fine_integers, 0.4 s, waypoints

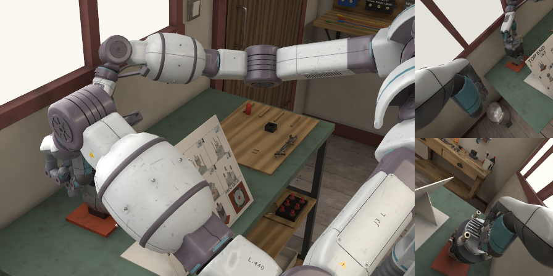R 843 73 254, 0 7 -100, 16 99 6, 5, tips 24 39 133, 27 75 136, 9 55 85. L 678 474 401, 0 0 -100, -87 50 0, 0, tips 29 -55 100, 26 -61 154, 8 -55 93. Base. Camera 178 1207 1038, 25 -82 -51, -95 -31 3
84280,7266,25369,-2441,-31232,-1014,503,2435,3926,13329,2699,7463,13580,893,5475,8476,67798,47439,40058,-15717,27170,35,0,2945,-5491,9971,2603,-6052,15395,830,-5482,9298,0,0,0

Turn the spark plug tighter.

84252,7205,25300,-3271,-31173,-1026,0,2549,5233,12740,2915,6051,12898,892,5480,8264,67785,47411,40107,-15716,27168,38,0,2957,-5536,9981,2569,-5983,15402,829,-5480,9286,-7,12,5
